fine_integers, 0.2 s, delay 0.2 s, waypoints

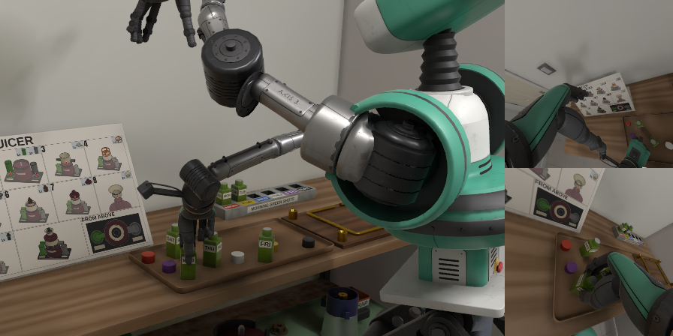R 524 6 56, 0 0 -100, 59 -81 0, 29, tips 15 25 124, 24 69 126, 6 69 125, -10 40 66, -21 39 60. L 596 -13 493, 0 0 -100, -100 0 0, 96, tips 15 12 123, 21 -106 124, 4 -106 125, -13 -107 122, -28 -104 102. Base. Camera -231 1146 637, 46 -85 -27, -87 -48 4
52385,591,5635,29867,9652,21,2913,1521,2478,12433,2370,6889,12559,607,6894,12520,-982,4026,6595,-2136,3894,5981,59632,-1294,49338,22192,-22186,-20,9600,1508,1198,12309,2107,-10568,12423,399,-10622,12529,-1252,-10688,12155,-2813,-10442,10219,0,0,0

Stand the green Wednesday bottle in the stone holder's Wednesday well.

52390,437,6914,29870,9666,-2,1204,1723,4725,11720,2268,5853,12215,620,5963,12171,-978,4022,6106,-2034,3945,5615,59584,-1332,49420,22210,-22203,-8,9600,1508,1198,12309,2107,-10568,12423,399,-10622,12529,-1252,-10688,12155,-2813,-10442,10219,6,4,1
